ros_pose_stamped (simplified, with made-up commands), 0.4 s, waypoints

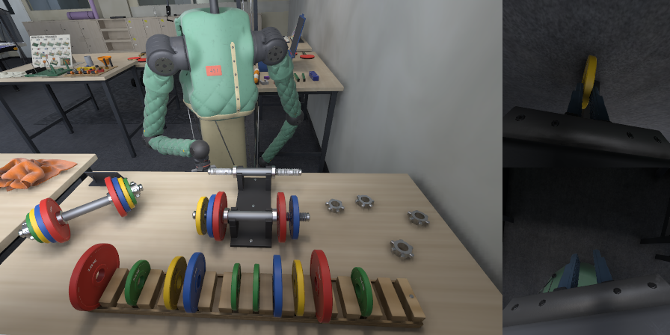R 367 -161 623, 38 2 -93, 6 -100 1, 25. L -381 334 89, -49 6 -87, -11 -99 0, 13. Base. Camera 1212 -159 1365, -78 19 -59, 26 96 -3
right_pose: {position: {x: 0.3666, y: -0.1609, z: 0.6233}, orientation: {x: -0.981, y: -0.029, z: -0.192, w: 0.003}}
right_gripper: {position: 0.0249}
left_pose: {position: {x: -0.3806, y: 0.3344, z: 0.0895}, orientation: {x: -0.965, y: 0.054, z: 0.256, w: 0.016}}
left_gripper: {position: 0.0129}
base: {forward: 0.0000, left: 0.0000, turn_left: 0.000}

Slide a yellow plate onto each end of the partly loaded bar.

right_pose: {position: {x: 0.3667, y: -0.1610, z: 0.6292}, orientation: {x: -0.981, y: -0.029, z: -0.191, w: 0.003}}
left_pose: {position: {x: -0.3308, y: 0.3286, z: 0.1585}, orientation: {x: -0.963, y: 0.054, z: 0.262, w: 0.013}}
left_gripper: {position: 0.0000}
